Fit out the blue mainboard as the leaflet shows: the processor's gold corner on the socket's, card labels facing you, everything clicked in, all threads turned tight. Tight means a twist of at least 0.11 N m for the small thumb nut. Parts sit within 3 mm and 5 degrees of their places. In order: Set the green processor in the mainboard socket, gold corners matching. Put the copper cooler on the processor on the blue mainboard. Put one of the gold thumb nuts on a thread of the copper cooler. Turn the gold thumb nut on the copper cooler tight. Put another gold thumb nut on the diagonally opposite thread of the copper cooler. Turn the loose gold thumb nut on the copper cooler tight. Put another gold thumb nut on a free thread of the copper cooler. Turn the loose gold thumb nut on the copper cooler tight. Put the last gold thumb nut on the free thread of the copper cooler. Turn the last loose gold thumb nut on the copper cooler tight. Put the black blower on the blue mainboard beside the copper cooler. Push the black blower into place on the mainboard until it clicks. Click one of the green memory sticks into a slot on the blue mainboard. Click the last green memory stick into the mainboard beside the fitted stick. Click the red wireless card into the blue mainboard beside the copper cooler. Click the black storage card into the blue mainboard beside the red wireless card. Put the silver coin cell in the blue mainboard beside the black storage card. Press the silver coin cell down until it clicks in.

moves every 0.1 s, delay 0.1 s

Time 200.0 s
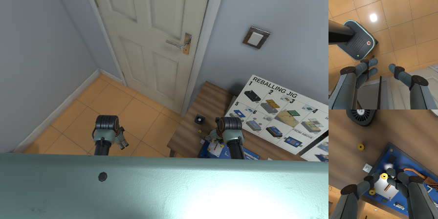C564 R567704303500600500598500518015t500483645i512515646m488516646e565626226 L445696300497600497437501578024t500521645i512480647m488480646e445625223

R500499499500443500500
R501499499500442500500
R501499499500442500500
R501499498500442500500
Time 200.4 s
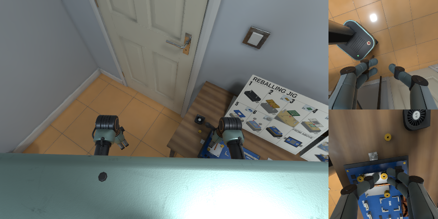C564 R567704303500600500552500586015t500483645i512515646m488516646e565626226 L445696300497600497437501578024t500521645i512480647m488480646e445625223

R501499499500442500500
R501499499500443500500
R501499500500442500500
R501500500500443500500
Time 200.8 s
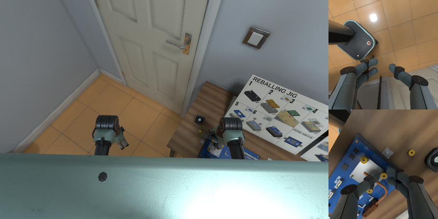C564 R568704303500600500469500595015t500483645i512515646m488516646e566626226 L445696300497600497437501578024t500521645i512480647m488480646e445625223

R501500500500442500500
R500499500500442500500
R500499500500442500500
R500499500500443500500
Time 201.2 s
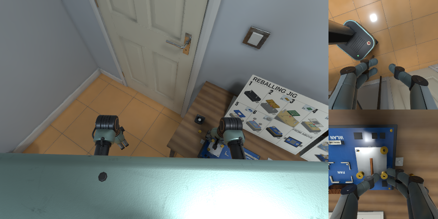C564 R568704303500600500408500539015t500483645i512515646m488516646e566626226 L445696300497600497437501578024t500521645i512480647m488480646e445625223

R500499500500442500500
R500500501500442500500
R500501500500442500500
R499501500500442500500
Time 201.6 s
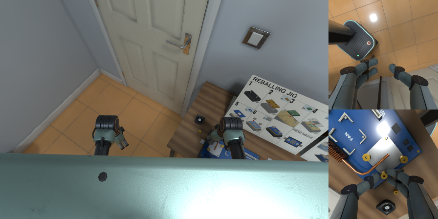C564 R568704304500600500410500457015t500483645i512515646m488516646e566626227 L445696300497600497437501578024t500521645i512480647m488480646e445625223

R499500500500443500500
R499500500501451500500
R499500499501472500500
hold
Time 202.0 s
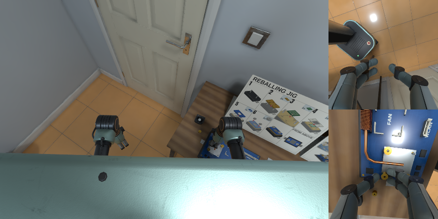C564 R568705304500600500469500405015t500483645i512515646m488516646e566626227 L445696300497600497437501578024t500521645i512480647m488480646e445625223

hold
Rt500502500i500498500m500498500
Rt500504500i500496500m500495500
Ri500496500
Rt500504500i500496500m500495500
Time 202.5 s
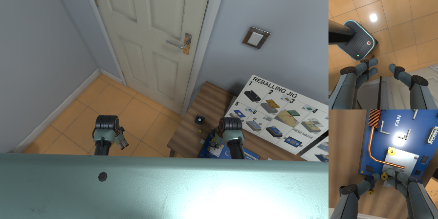C564 R568705304500600501476501403012t500485645i512514646m488514646e566626227 L445696300497600497437501578024t500521645i512480647m488480646e445625223

Rt500499500i500495500m500499500
Rt500502499i500498499m500498499
Rt500506497i500496498m500495498
R500499500t500507497
R500499500500501500500
R500499499500519500500t500506498i500496498
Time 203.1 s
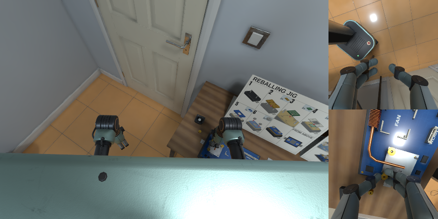C564 R568705304500600501476501403006t500487645i512511646m488511646e566626227 L445696300497600497437501578024t500521645i512480647m488480646e445625223

R501499499500542500500m500495498
R501499499500554500500m500496498
R500499498500558500500t500506498m500495498
R500499498500557500500t500507497i500495498
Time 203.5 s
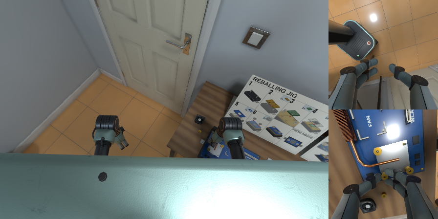C564 R568705304500600500424500435005t500488645i512511646m488510646e566626227 L445696300497600497437501578024t500521645i512480647m488480646e445625223

R500499498500557500500t500508497i500494498m500494498
R500499498500557500500
R499498498500557500500
R499498498500558500500t500508497
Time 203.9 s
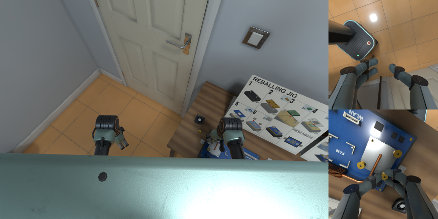C564 R568705303501600500401500513005t500488645i512510646m488510646e566626227 L445696300497600497437501578024t500521645i512480647m488480646e445625223

R499499499500559500500
R499499499500559500500
R499499499500558500500
R499499499500557500500
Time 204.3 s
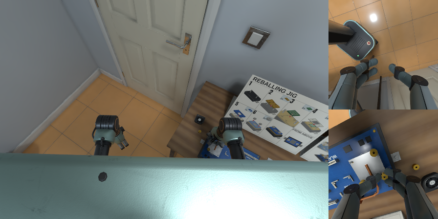C564 R568705303500600499445501584005t500488645i512510646m488510646e566626227 L445696300497600497437501578024t500521645i512480647m488480646e445625223

R498499500500558500500
R498499500500558500500
R499499500501557500500
R499499500501557500500
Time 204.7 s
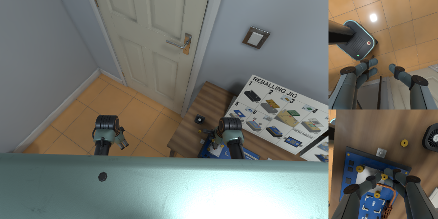C564 R567705303500600499527501596005t500488645i512510646m488510646e566626227 L445696300497600497437501578024t500521645i512480647m488480646e445625223

R499499500500557500500
R499499501500558500500
R500499501500557500500
R500499501500558500500
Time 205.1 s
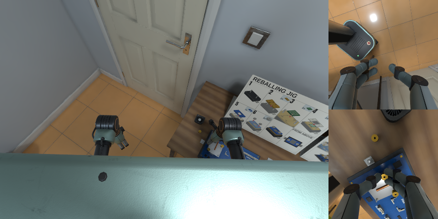C564 R567705303499600500590501543005t500488645i512510646m488510646e565626227 L445696300497600497437501578024t500521645i512480647m488480646e445625223

R500499500500557500500
R500499500500558500500
R501499500500558500500
R501499500500557500500
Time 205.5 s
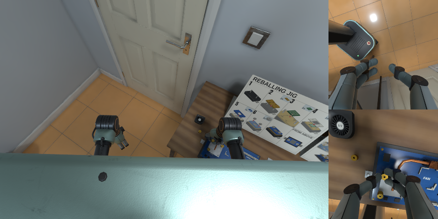C564 R567705304499600500591501459005t500488645i512510646m488510646e566626227 L445696300497600497437501578024t500521645i512480647m488480646e445625223

R501499500500557500500
R501499500500557500500
R501499499500545500500t500507497i500495498
R500499499500521500500t500502499i500500499m500499499
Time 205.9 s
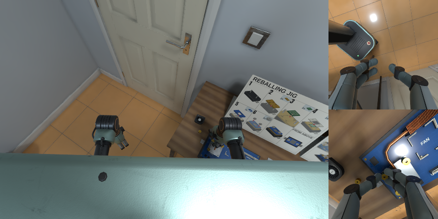C564 R567705304499600501532501405005t500488645i512510646m488510646e566626227 L445696300497600497437501578024t500521645i512480647m488480646e445625223

R500499499500506499500t500497500i500504500m500504500
Rt500495501i500506501m500506501
R500499499500500500500t500495501m500506501
Rm500505500
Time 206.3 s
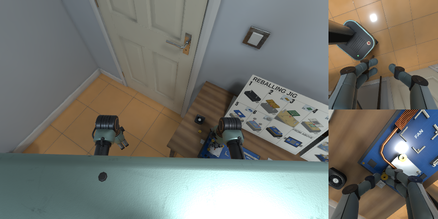C564 R568705304500600501521501402012t500485645i512514646m488514647e565626227 L445696300497600497437501578024t500521645i512480647m488480646e445625223

R499498499500487500500t500499500m500502500
R499497499500465500500m500500499
R499497499500449500500m500499500
R499498498500442500500
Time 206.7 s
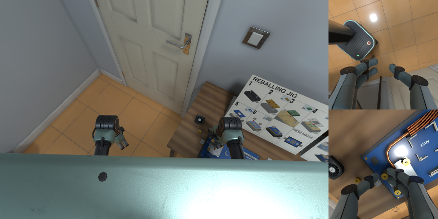C564 R567705304500600501552501415016t500483646i512516647m488517646e565626227 L445696300497600497437501578024t500521645i512480647m488480646e445625223

R499499498500442500500
R499499498500443500500
R499499498500443500500
R500499498500443500500
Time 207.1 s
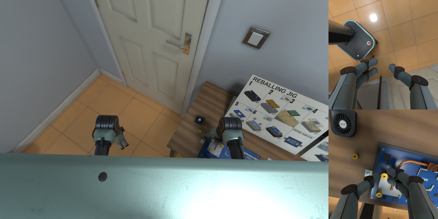C564 R567704304500600500599500484016t500483646i512516647m488516647e565626226 L445696300497600497437501578024t500521645i512480647m488480646e445625223

R500500498500442500500
R501500498500442500500
R501499498500442500500
R501499499500443500500
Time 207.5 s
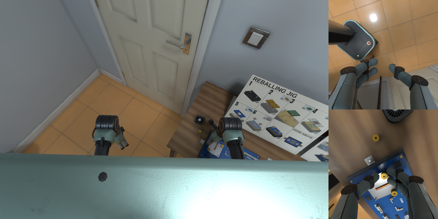C564 R567704303500600500577500564016t500483646i512516647m488516647e565626226 L445696300497600497437501578024t500521645i512480647m488480646e445625223

R500499499500443500500
R501499499500442500500
R501499499500442500500
R501500499500443500500
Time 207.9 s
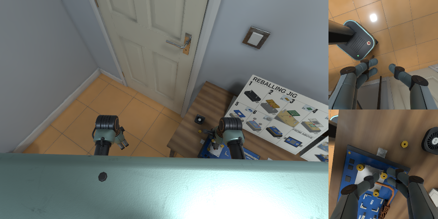C564 R568704303500600499503501600016t500483646i512516647m488516647e566626226 L445696300497600497437501578024t500521645i512480647m488480646e445625223

R501500499500442500500
R501499500500443500500
R501499500500443500500
R500499500500443500500
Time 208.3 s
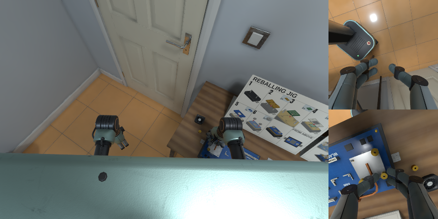C564 R568704303500600500426500567016t500483646i512516647m488516647e566626226 L445696300497600497437501578024t500521645i512480647m488480646e445625223

R500499500500443500500
R500499501500442500500
R500499501500443500500
R500500500500443500500
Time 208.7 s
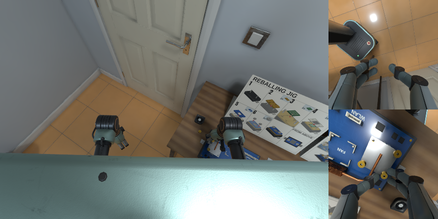C564 R568704304500600500401500489016t500483646i512516647m488516647e566626227 L445696300497600497437501578024t500521645i512480647m488480646e445625223

R499501500500442500500
R499501500501442500500
R499500500501443500500
R499500499500450500500
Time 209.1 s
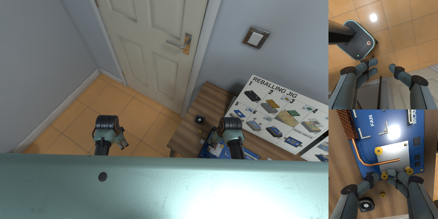C564 R568705304500600501444501417016t500483646i512516647m488516647e566626227 L445696300497600497437501578024t500521645i512480647m488480646e445625223

R499500499500472500500
R500499500500491500500
hold
R500499499
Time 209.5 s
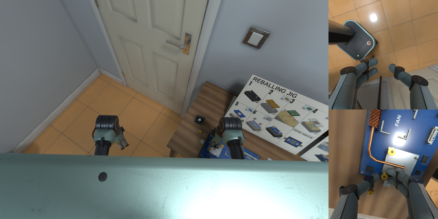C564 R568705304500600500477500403016t500483646i512516647m488516647e566626227 L445696300497600497437501578024t500521645i512480647m488480646e445625223

Rt500505500i500495500m500495500
hold
Rt500505500i500494500m500495500
Rt500505500i500494500m500495500
Rt500500499i500494500m500499500
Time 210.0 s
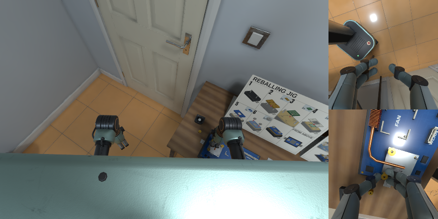C564 R568705304500600500477500403008t500487646i512512647m488512647e566626227 L445696300497600497437501578024t500521645i512480647m488480646e445625223

Rt500504498i500497498m500497498
Rt500508496i500496497m500494497
Rt500509496i500496497
R500499500500507500500t500508497m500495498
R500499499500528500500
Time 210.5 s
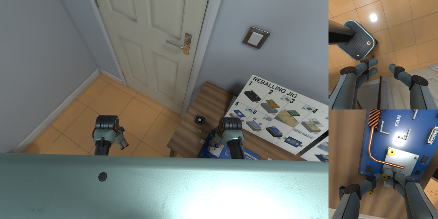C564 R568705304500600500476500403005t500488645i512510646m488511646e566626227 L445696300497600497437501578024t500521645i512480647m488480646e445625223

R501499499500548500500i500495498
R501499498500557500500
R500499498500558500500t500508497i500494498m500493498
R500499498500557500500t500509496i500493497m500493497
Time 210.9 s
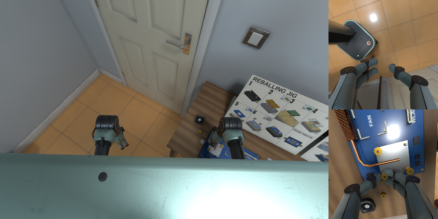C564 R568705304500600500426500433005t500488645i512510646m488511646e566626227 L445696300497600497437501578024t500521645i512480647m488480646e445625223

R500499498500558500500
R500499498500557500500
R499499498500557500500
R499499498500558500500
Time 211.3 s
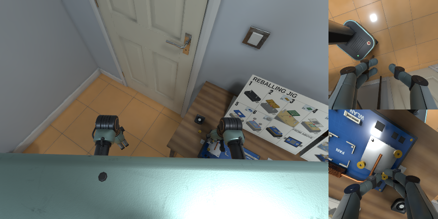C564 R568705303500600500401500511004t500489645i512510646m488510646e566626227 L445696300497600497437501578024t500521645i512480647m488480646e445625223

R499499499500558500500
R499499499500557500500
R498499499500557500500
R498499499500558500500
